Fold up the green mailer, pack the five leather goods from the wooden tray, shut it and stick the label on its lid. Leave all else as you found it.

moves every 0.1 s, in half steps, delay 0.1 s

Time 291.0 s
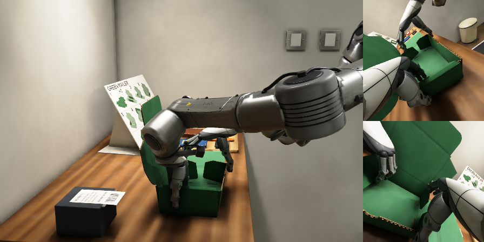C512 R517596536483598505406482530103t508480627i525622629m507623630r488623625e605581589 L496604493500600500484500401050t513482634i525416636m506415636r489416631e554527416

Rm499498501
hold
Lm500501500
Lm500502500
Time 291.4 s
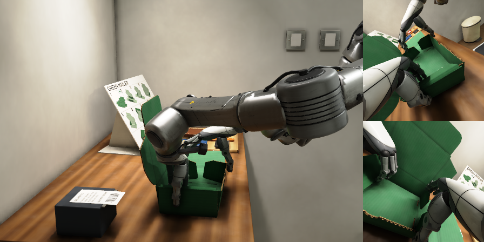C512 R517596536483598505406482530103t508480627i525622629m506623630r488623625e605581589 L497603493499600499486499401051t513482634i525416636m506415636r489416631e554527415

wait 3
Rt500503502i500497502m501495502r500497502
Rt501505503i500495503m501494503r500493504
Rt500502501i500495503r500495503
Rt499495498i500495503m500493503r500496503
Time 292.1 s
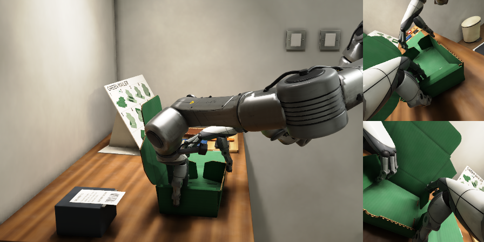C512 R517596536482598505406482530103t508482629i525618631m507622631r489618628e605581589 L497603493499600500486499401050t513482634i525416636m506416636r489416631e554527415

Ri500495503m500492503r500496502
Rm500492503r500496502 Lm500501499
Rt500498499m500492503
Rt500505502i500495502m500496501
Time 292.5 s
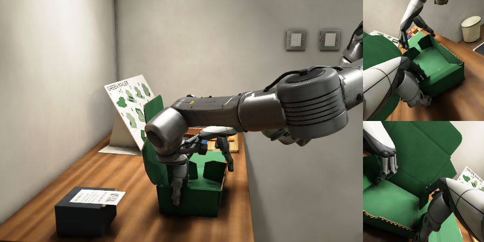C512 R517596536482598505406481530103t507477627i525613635m507620633r489614631e605581589 L497603493499600500486499401050t513482634i525416636m506416635r489416631e554527415

Rt499522506i499486503m500491501
Rt500539507i499477504m500485501 Lm500500501
Rt500540505i499478503m500484502r500496500
Rt499533500i499485501m500484503
